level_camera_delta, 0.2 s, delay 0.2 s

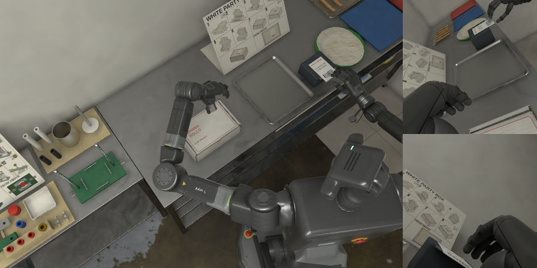R 522 1359 854, -50 50 71, -29 -87 41, 30, tips 15 24 124, 21 69 125, 4 70 125, -13 70 122, -28 72 109. L 3 1247 686, 10 99 -5, -71 3 -70, 84, tips 15 2 124, 21 -96 126, 4 -96 126, -12 -97 122, -27 -97 106. Base. Camera 2261, -5 91 40, 100 5 0

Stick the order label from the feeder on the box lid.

R490501515500500500499t500500500i500500500m500500500r500500500l500500500 L500500500500500500499t500500500i500500500r500500500l500500500 B500500500
